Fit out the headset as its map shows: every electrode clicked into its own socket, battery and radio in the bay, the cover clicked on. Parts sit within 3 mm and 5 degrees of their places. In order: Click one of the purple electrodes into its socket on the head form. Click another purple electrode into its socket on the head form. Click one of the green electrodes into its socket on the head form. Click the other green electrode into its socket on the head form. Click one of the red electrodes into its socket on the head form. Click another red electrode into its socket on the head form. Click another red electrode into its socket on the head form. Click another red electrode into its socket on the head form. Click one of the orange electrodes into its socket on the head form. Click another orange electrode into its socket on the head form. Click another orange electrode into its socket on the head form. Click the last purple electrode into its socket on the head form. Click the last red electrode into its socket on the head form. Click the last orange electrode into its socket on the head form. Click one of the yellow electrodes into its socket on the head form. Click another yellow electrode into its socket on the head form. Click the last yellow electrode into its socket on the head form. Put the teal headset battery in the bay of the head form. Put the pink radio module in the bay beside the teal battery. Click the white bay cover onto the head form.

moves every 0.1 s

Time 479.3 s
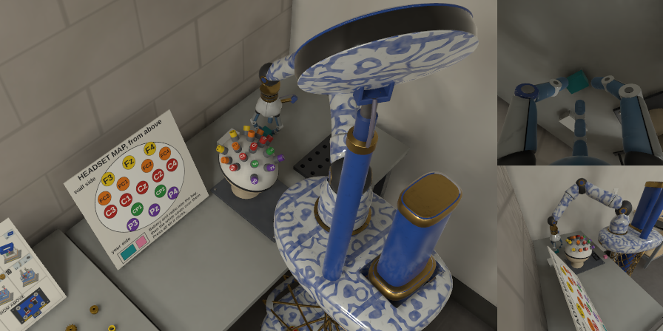C553 R518881593499600500472500404045t500469646i526515646m474515646e562765551

R500506501
R499512502500501500500
R499514502
R500513500
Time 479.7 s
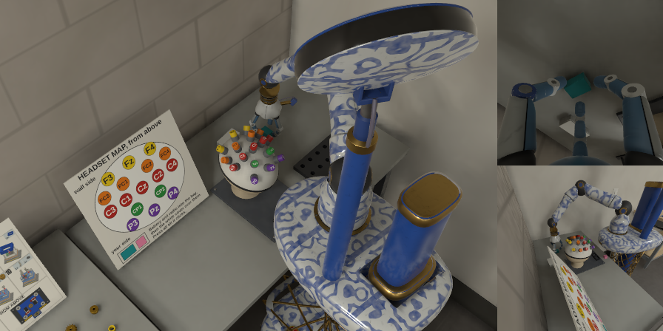C553 R518885594499600500472500404049t500468646i528516647m472516646e561768552

R500508499
hold
hold
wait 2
R500500501
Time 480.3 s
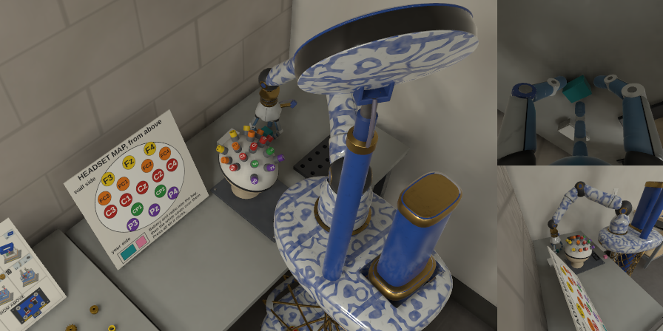C553 R518887594499600500472500404049t500468646i528516647m472516646e561769552

hold
hold
hold
R500500500500501499500t500505500i495497500m504498500
Rt500510500i490495500m509495500
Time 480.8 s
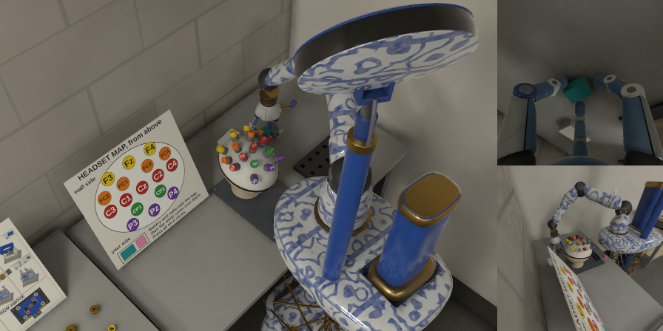C553 R518887594500600500471500404044t500470646i526515647m473515646e560770552

R500500500500501500500t500511500i490494500m510494500
R501499500500502500500t500501500i498499500m502499500
R501499500500502500500t500505498i493496497m507496497
Rt500511495i487492493m514492493
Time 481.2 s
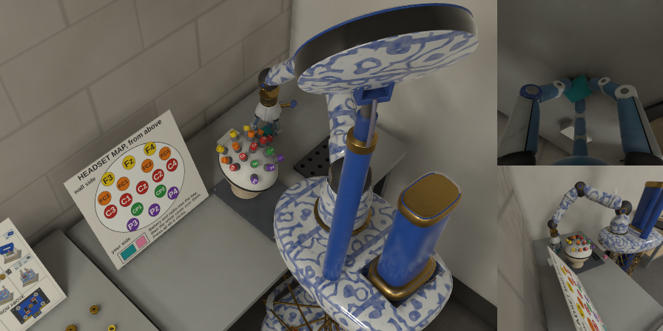C553 R518887594500600500469500405030t500477646i519511646m480512646e560769552

R500500500t500515493i482490490m518489490
Rt500511495i487492493m514491493
R500500500500499500500t500508497i490494496m511493495
R500498500500498500500
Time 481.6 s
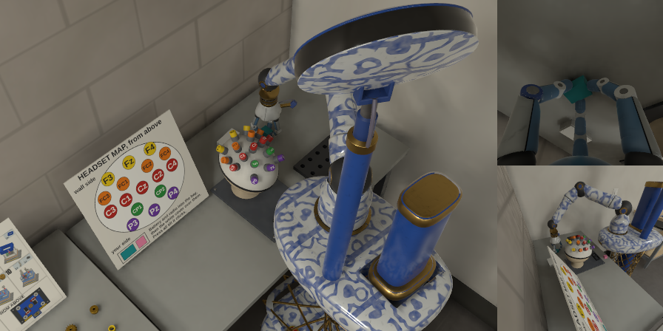C553 R518887594500600500470500405028t500478645i518510645m481512645e560769552

R500492500
R500483498
R501470492
R501462484
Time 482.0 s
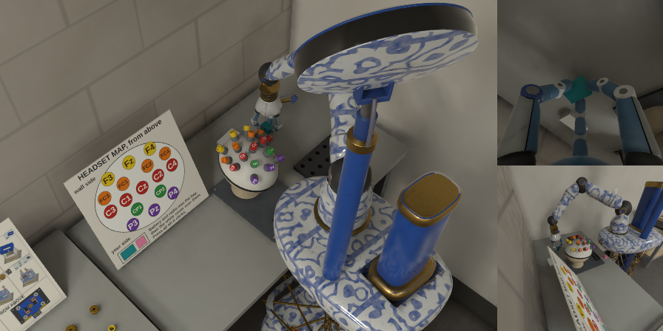C553 R518877592500600501470501404028t500477646i518510646m481512645e562763550

R501465475t500510497i489494495m511492495
R500474471499499500500t500511496i487493494m513491494
R500484476t500513494i486492492m515490492
R500491484t500513494i485491492m516490492
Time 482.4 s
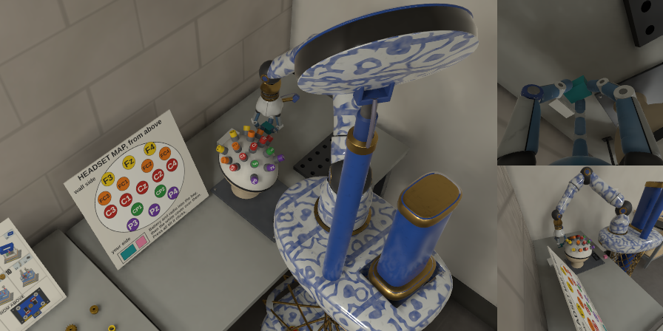C553 R518867581500600501471501404027t500478646i517510645m480511646e563750544

R500496492t500511495i488493494m513491493
Rt500508497i491495496m511493495
hold
hold
Rt500509496 B497499500
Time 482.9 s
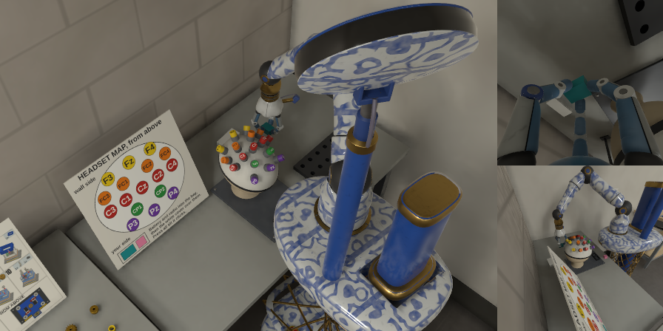C553 R518867580500600500471500404028t500478646i517510645m480511646e564749543

B489496500
B477492500
B466488500
B458485500
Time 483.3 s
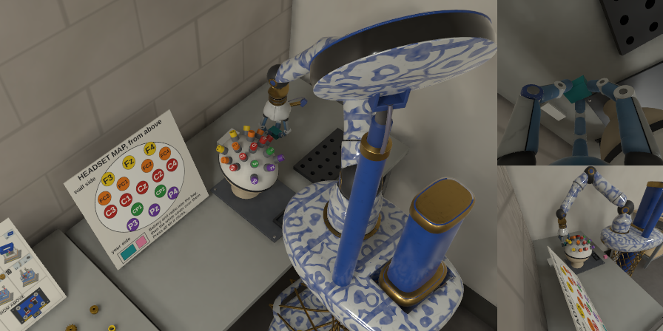C553 R526867574500600500471500404028t500478646i517510645m480512646e572749537

B452483500
B448482500
B447482500
B450482500
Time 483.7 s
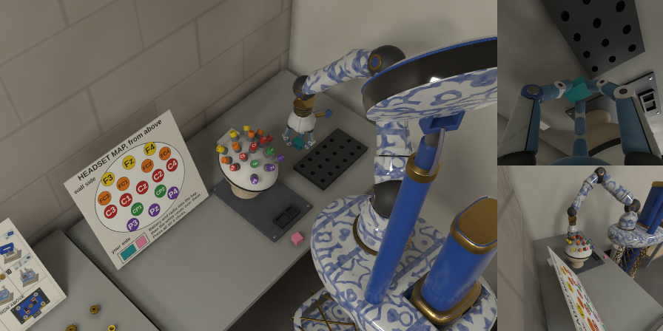C553 R546867561500600500471500404028t500478646i517510645m480512646e591749524

B456484500
Ri492494496m510492495 B464487500
B475491500
B487496500
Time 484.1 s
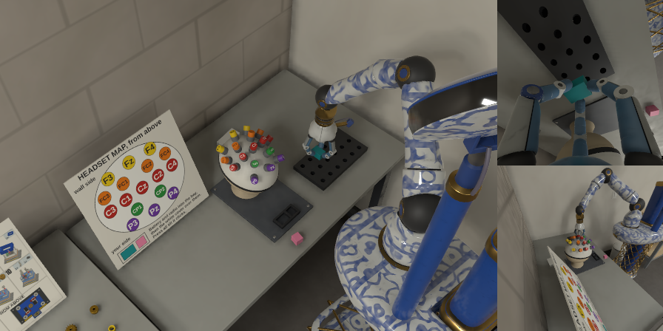C553 R560867552500600500471500404028t500478646i518510645m480511646e606749515

R499501501500500499500
hold
hold
hold
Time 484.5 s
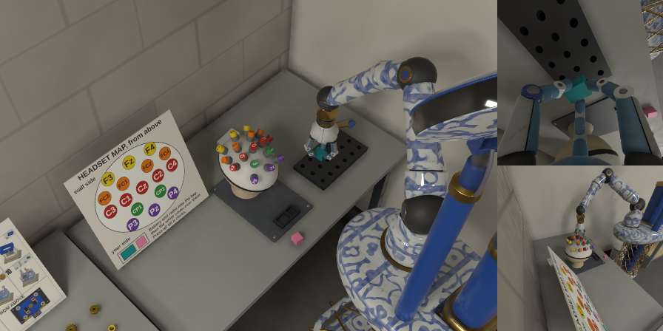C553 R561867552501600500471500404028t500477646i518510645m480511646e606749515

hold
R500499500
R500496498500502500500
R500493496500506500500
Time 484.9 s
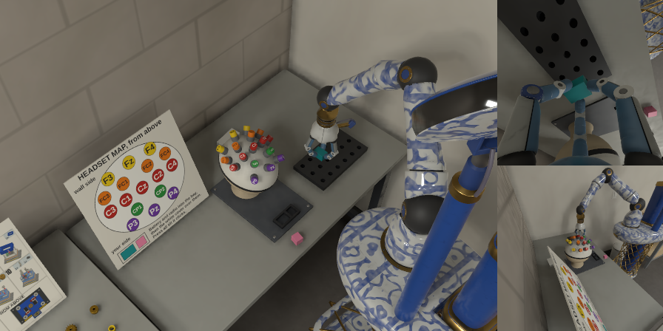C553 R561867552501600500471500404028t500477646i518510645m480511646e606748514

R500492490500510500500
R499493484500514500500
R499496479500517500500t500510495i491494495m511491494
R499500475500518500500t500512494i489493494m513490493
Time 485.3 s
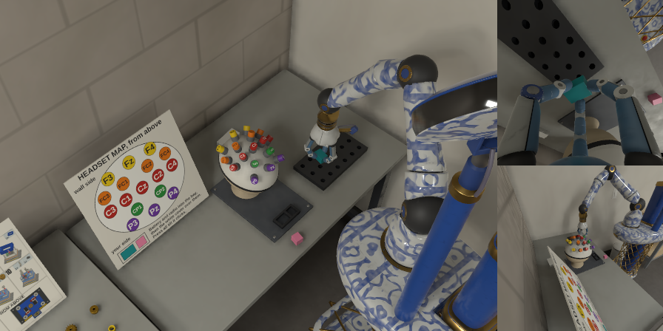C553 R560864545500600500452501413028t500477646i517510645m480511646e604743510

R498502474500518500500t500513494i487492493m515489492
R497503474500518500500t500514494i486492493
R496504473499519500500i487492493
R494504473499519500500
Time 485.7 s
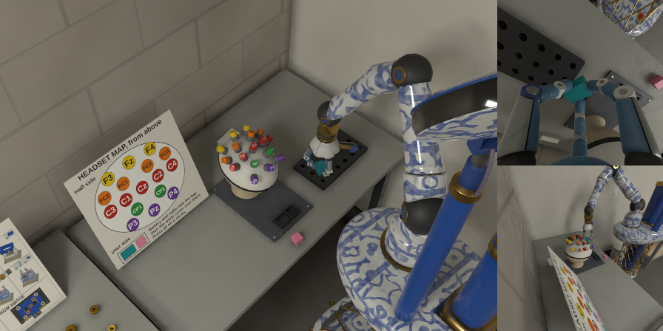C553 R559866533500600500429500430027t500478645i517510645m480511646e598738505

R493504474500518500500
R492505474500518500500
R490505474500518500500
R488506475500518500500
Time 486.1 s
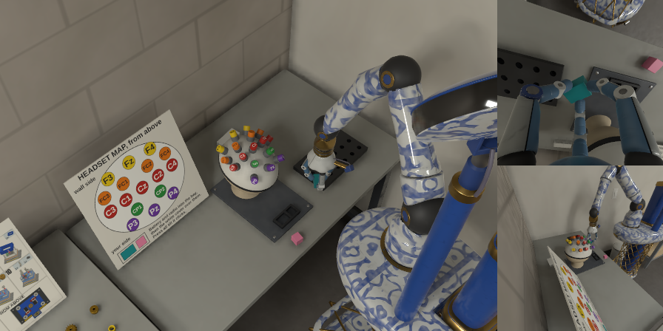C553 R555868522500600501412500452027t500478645i517510645m480511646e589735500

R486506476500518500500
R484506476500518500500
R482506477500518500500
R480506479500518500500
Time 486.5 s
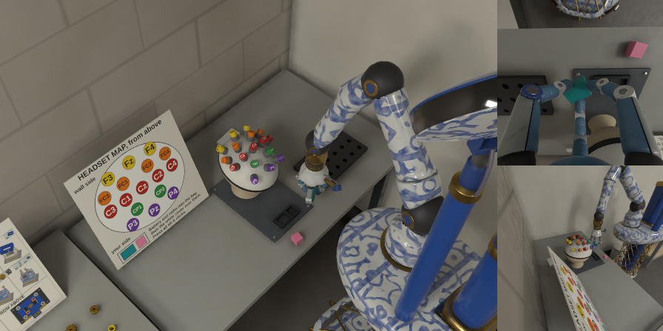C553 R548871511500600501402500478027t500478645i517510645m480511646e578735494

R477506480500518500500
R474507481500518500500
R471508483500518501500
R470508486500517501500
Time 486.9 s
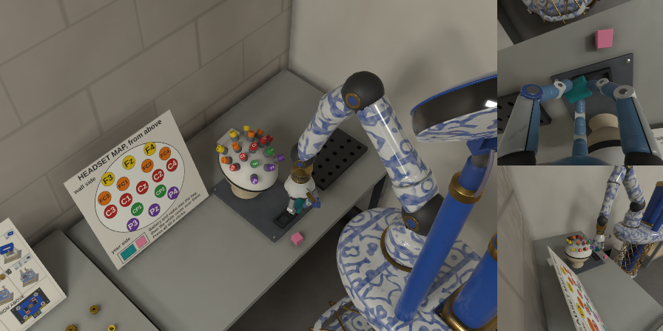C553 R536874503500600501400500506027t500478645i517510645m480511646e566737488

R473509489500515500500
R477510492500512500500
R486510496500508501500
R495509499500504501500
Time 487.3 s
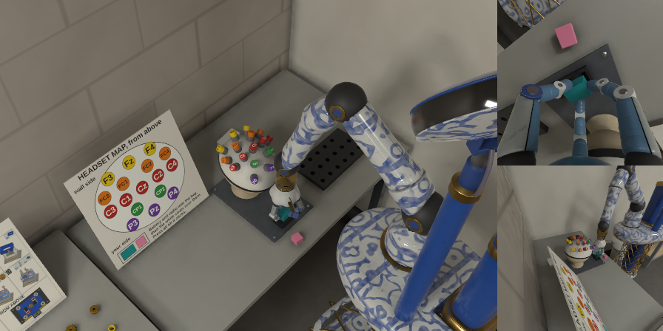C553 R526879500500600501403500525027t500478645i517510645m480511646e557742485

R499505500t499512495i491493495m513491493
Rt499509496i494494497m510492495
R500500500
Rt499510496
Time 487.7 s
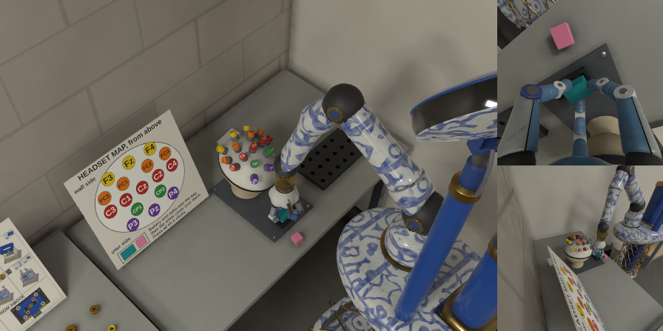C553 R526880499500600501403500526028t500477645i518510645m480511646e556743486

Rt499510496
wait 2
R500500501500501499500
R500501501500502498500
R499503500500502498500
